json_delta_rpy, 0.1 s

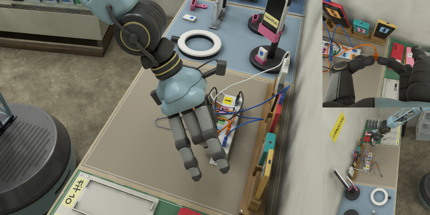R 978 -150 162, 59 -8 -80, 13 -97 20, 5, tips 0 -16 159, 30 102 173, 0 12 160, -30 101 173. Camera 1022 -598 721, -23 64 -73, 94 33 -1

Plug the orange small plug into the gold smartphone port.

{"arm": {"position": {"x": 17.9, "y": -4.9, "z": 5.5}, "rotation": {"roll": 1.2, "pitch": -3.7, "yaw": -1.1}, "grip": 0.00}}
